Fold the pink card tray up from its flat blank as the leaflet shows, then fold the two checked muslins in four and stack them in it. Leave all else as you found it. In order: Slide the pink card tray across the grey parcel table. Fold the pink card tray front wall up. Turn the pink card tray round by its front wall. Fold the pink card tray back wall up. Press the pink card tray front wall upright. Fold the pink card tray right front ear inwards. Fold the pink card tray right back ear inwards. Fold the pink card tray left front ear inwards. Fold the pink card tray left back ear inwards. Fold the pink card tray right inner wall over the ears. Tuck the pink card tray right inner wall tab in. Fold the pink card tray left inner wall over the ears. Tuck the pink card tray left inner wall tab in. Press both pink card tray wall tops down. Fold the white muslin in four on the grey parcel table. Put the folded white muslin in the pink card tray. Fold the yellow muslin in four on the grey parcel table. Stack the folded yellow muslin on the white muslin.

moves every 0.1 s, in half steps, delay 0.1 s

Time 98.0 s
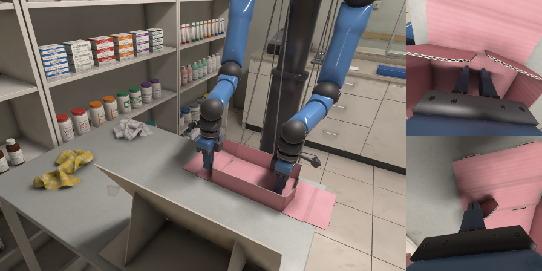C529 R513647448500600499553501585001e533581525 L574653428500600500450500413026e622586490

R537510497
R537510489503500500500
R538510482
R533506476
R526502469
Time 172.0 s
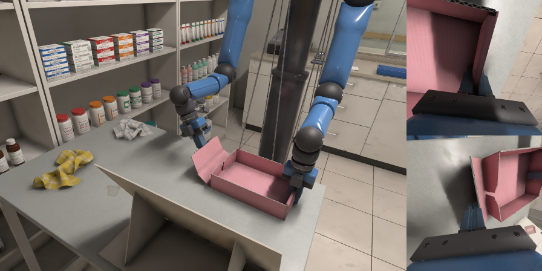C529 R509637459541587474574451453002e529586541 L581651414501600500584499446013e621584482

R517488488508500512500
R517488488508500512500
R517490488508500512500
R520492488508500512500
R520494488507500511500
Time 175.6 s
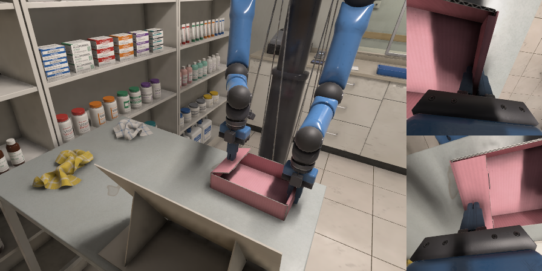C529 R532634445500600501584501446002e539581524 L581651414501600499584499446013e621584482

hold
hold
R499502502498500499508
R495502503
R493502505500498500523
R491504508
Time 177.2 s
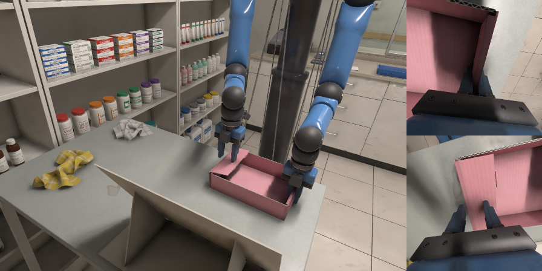C529 R528636447500600500584500446041e538582526 L581651414501600499584499446013e621584482

R501514498502500501494
R503514500
R503512500500500500500
R501516498
R500520500
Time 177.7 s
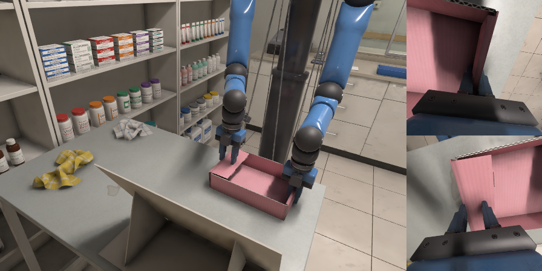C529 R529638447500600500584500446036e538581526 L581651414501600499584499446013e621584482

R500526500
R500530500501500498497
R498502499 L497502497500500500500
hold
hold
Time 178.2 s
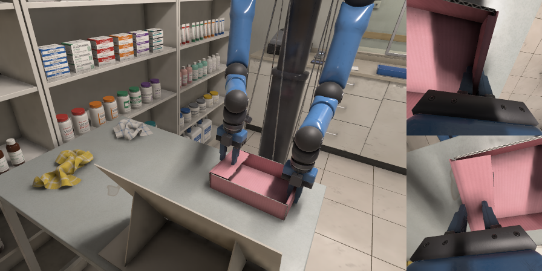C529 R529637446499600501584501446033e538581525 L581651414501600500585499447013e621584482

R499504502
hold
hold
R497504503500500500505
R496502505
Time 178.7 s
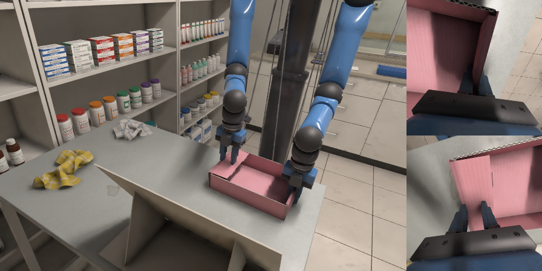C529 R529637446500600500584500446033e538581525 L581651414501600500585499447013e621584482

R495502506498500499515
R495500509
R492498509500500500516
R492498506
R495500506
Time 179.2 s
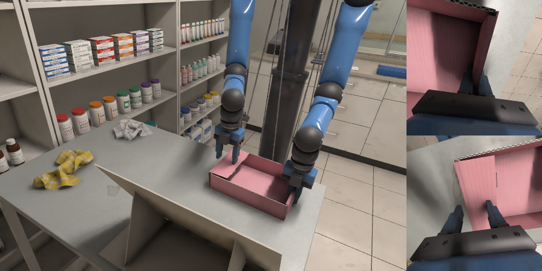C529 R527637448500600500584500446054e538582527 L581651414501600500584499446013e621584482

R496504505
R499508502
R500510500
R502512501500500500494
R503512500
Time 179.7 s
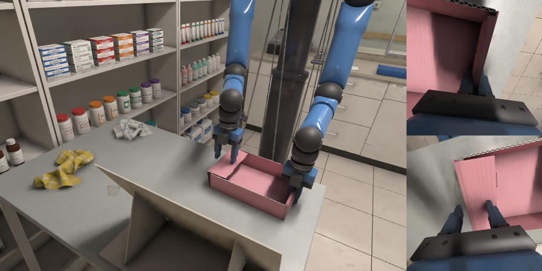C529 R526638449500600499584499446053e538582528 L581651414501600500584499446013e621584482

R504512498502500501490
R507512498
R504514498502500501493 L501502498
R505516497
R507514495
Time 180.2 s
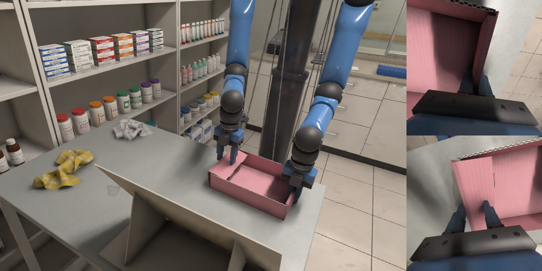C529 R527639448500600499584499446039e538582527 L581651414501600500584499446013e621584482

R507516495
R504518498500500500495
R501518498
R500516500
R500516500
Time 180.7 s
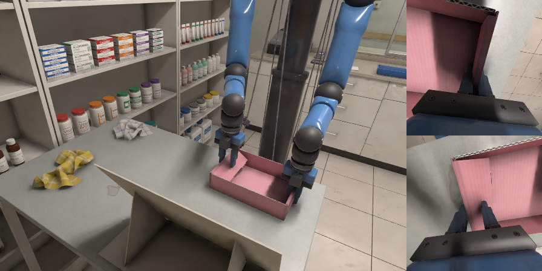C529 R529642447501600499584499446034e538582527 L581651414501600500584499446013e621584482

R500518500
R500516500
R499516502502500501497
R499516502
R499520502
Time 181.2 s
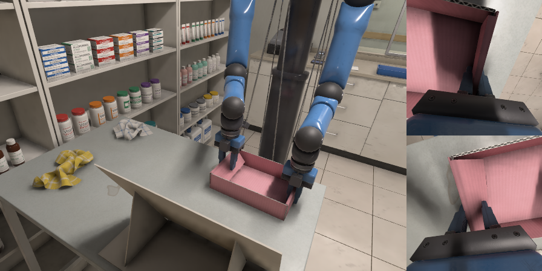C529 R529644447500600499584499446034e538582527 L581651414501600500584499447013e621584482

R499522502
R499524502
R498502499 L500502497500500500500
hold
hold
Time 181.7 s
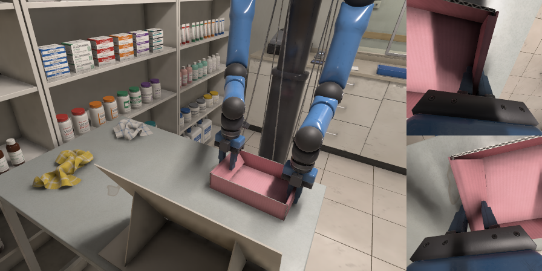C529 R528644447500600500584500446033e538582527 L581651414501600500585499447013e621584482

L498502499
hold
hold
R500502500
R502502501498502496500
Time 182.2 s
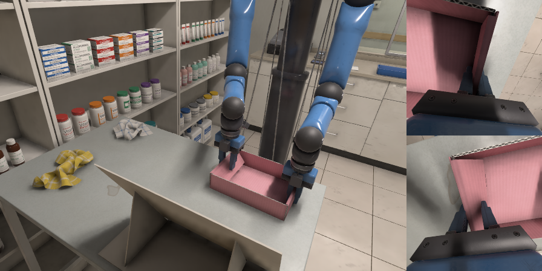C529 R528644447500600500584499446032e538582527 L581651414501600500584499447013e621584482

R503502500497502495500
R501502498495500491500
R503500497493500486500
R504500495490500487500
R504500495492500488500
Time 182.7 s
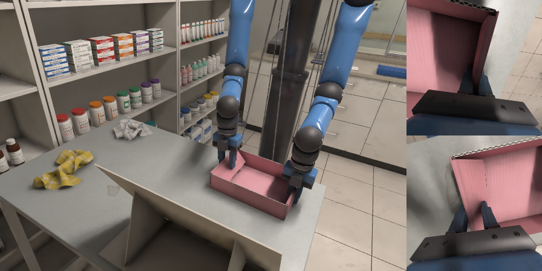C529 R529644447511599493583487446033e537583529 L581651414501600500584499446013e621584482

R503504497
R503510497497502497496
R503514497
R501516498500500500500
R501516498503500503500
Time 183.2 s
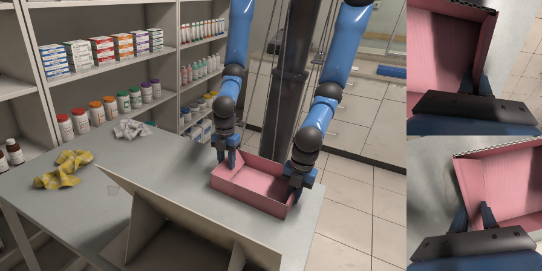C529 R528645447512599492583486446031e537583530 L581651414501600500584499446013e621584482

R504516498505500507500
R503516500506500508500
R500514500508502512500
R500514500510502513500
R499512502510500513497
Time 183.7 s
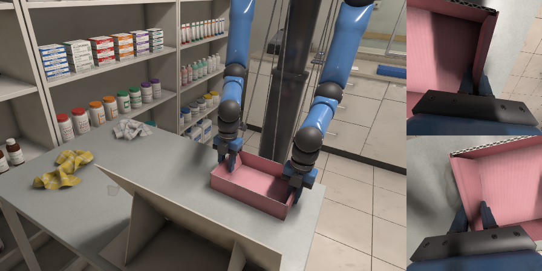C529 R528648448502600499584498446031e538582527 L581651414501600500584499446013e621584482

R496510502510500513500
R495508503510500513497
R493508505508500515500
R489508507508502515500 L500502500
R488508508510502513500
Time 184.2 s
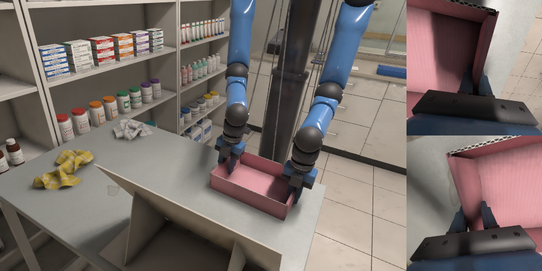C529 R527649448491599505584510446032e539581524 L581651414501600500584499446013e621584482

R488510508508500512493
R489510507508500509504
R489510507508502509500
hold
hold
hold
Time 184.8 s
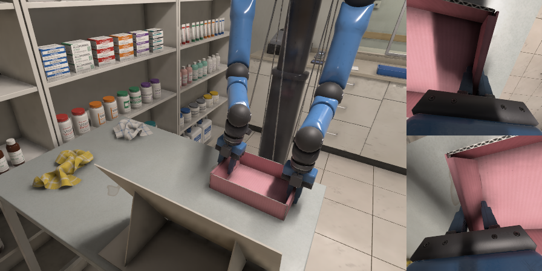C529 R527649448489599507584513447033e540580523 L581651414500600500585500447013e621584482

hold
hold
R491510508506502508490
hold
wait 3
R491510508506502508490
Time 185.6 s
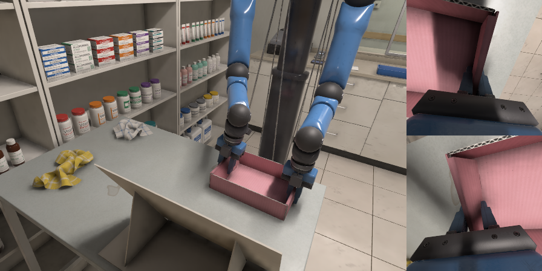C529 R527649448489599507584513447030e540580523 L581651414500600500585500447013e621584482

R491510508506502508490
R492510506508502509490
R492512506508502509490
R492512506508502509490
hold
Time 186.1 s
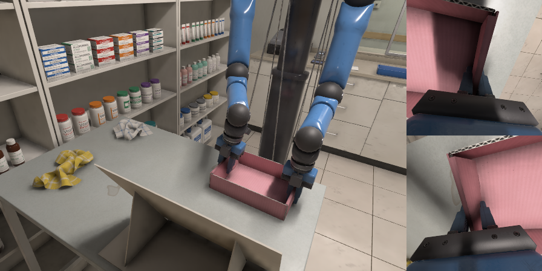C529 R526649448489599506584512446027e539580523 L581651414501600500585499447013e621584482

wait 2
R493510505
R493508505
R493504505
R493502505
R493500505508502509490
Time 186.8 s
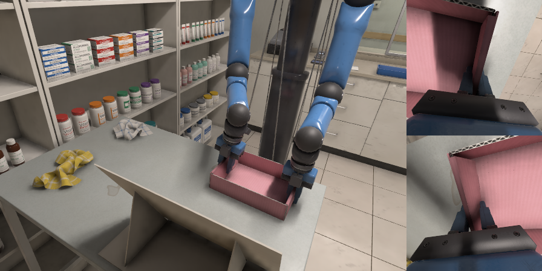C529 R526648449489599507583513446026e540581523 L581651414501600500585499447013e621584482

R496498505506502508500
hold
R497500503505500507490
R497502500505500504490
R497502500505502504490
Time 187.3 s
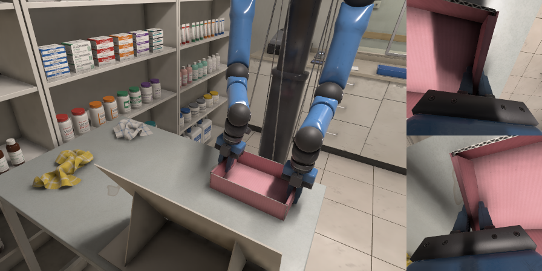C529 R526648449488599508583514447018e540581524 L581651414501600500584499446013e621584482

R500502500505502507491
R501500498503500505492
R501500498503500505492
R501500498503502505492
hold
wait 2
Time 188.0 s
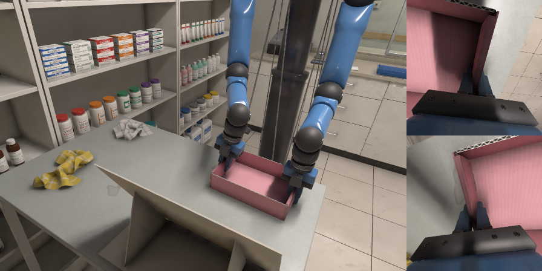C529 R526648449488599508583514446016e540581524 L581651413501600500584499446013e621584482

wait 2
R500504500
R500506500
R500508500
R500512500
R500516500
R500520500
R499524502
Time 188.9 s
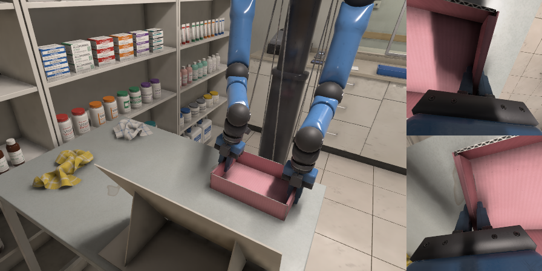C529 R526648449488599508583514446016e539580523 L581651414501600500584499446013e621584482

R499528502
R499530502
R499534502
R499534502
R497534503
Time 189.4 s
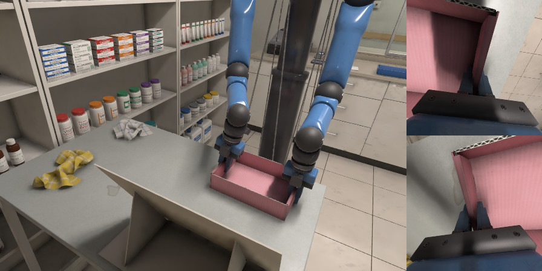C529 R526649449488599507583514446016e539580523 L581651414501600500585499447013e621584481

R499534504
hold
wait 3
R499524504
R500518503
R500512503
